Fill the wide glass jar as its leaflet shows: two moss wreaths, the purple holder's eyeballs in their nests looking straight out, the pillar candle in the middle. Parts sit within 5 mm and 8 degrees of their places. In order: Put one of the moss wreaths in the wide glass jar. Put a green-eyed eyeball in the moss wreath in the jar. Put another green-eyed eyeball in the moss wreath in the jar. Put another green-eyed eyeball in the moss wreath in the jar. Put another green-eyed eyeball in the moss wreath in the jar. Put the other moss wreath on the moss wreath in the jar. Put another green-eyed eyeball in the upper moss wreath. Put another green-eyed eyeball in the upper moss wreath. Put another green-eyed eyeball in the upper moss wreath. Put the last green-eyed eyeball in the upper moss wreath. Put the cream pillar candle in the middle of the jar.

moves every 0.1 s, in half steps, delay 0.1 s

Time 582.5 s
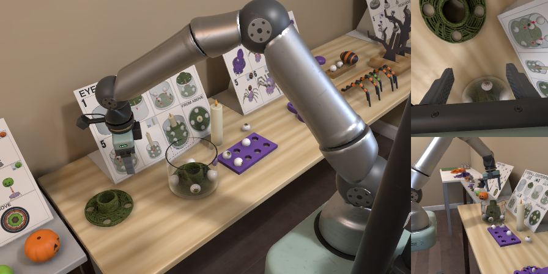C536 R440662443498599515489485598074e521564421

R440564469485584505500
R452566475487578504500
R467554483490558503500
R480536490492536502500
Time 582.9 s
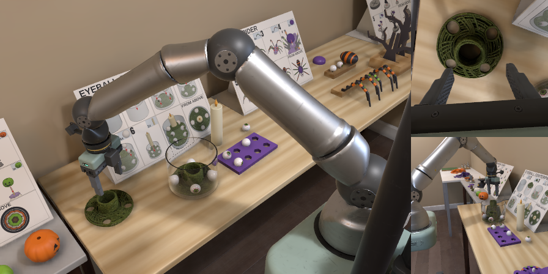C536 R426675436500600504550497586074e506577420

R491516495496518502500
hold
R502500499
hold
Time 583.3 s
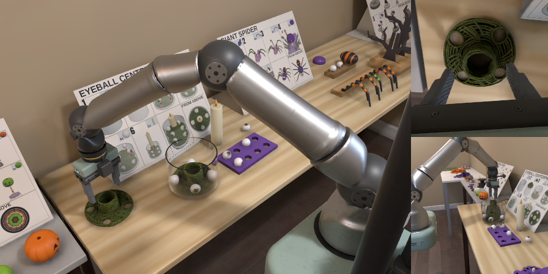C536 R423680434500600500565500576074e503581420

hold
R500504500
R500512500
R500522500
